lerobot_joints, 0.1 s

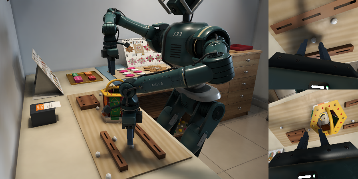R joints 117 25 -109 102 -67 79 73, 424 -68 1011, 0 0 -100, 4 100 0, 34. L joints 87 53 -104 95 87 -74 12, 475 284 833, -1 0 -100, -51 -86 0, 38. Torso joints 369. Base. Camera 754 944 1294, -39 -86 -34, -91 41 -1
{"right_j1.pos": 117.1, "right_j2.pos": 24.9, "right_j3.pos": -109.1, "right_j4.pos": 102.3, "right_j5.pos": -67.0, "right_j6.pos": 78.6, "right_j7.pos": 73.1, "right_grip.pos": 31, "left_j1.pos": 86.7, "left_j2.pos": 52.8, "left_j3.pos": -104.1, "left_j4.pos": 94.9, "left_j5.pos": 86.7, "left_j6.pos": -73.9, "left_j7.pos": 12.4, "left_grip.pos": 35, "t1.pos": 369.0, "forward.pos": 0.0, "left.pos": 0.0, "turn_left.pos": 0.0}

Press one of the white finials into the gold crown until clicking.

{"right_j1.pos": 117.3, "right_j2.pos": 32.7, "right_j3.pos": -113.4, "right_j4.pos": 107.3, "right_j5.pos": -70.0, "right_j6.pos": 76.4, "right_j7.pos": 71.2, "right_grip.pos": 34, "left_j1.pos": 86.8, "left_j2.pos": 52.8, "left_j3.pos": -104.1, "left_j4.pos": 95.0, "left_j5.pos": 86.7, "left_j6.pos": -74.0, "left_j7.pos": 12.5, "left_grip.pos": 35, "t1.pos": 368.1, "forward.pos": 0.0, "left.pos": 0.0, "turn_left.pos": 0.0}
